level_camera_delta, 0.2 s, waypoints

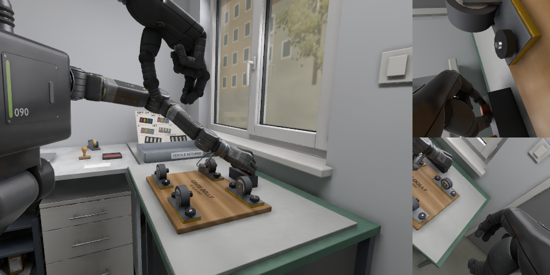R -52 -12 344, 0 100 0, 81 0 58, 37, tips 15 21 124, 24 72 125, 6 73 125, -10 40 66, -22 39 59. L 176 266 832, 53 62 58, -74 0 67, 4, tips 15 -33 124, 16 -60 125, 6 -44 70, -10 -40 62, -21 -40 56. Base. Camera 335, 0 15 99, 100 -2 0

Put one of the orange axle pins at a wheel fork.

R500500500500500500499t500500500i500500500m500499500r500500500l500500500 L500500500500500500496t501490497i502510497m500500497r500500497l500500499 B500500500
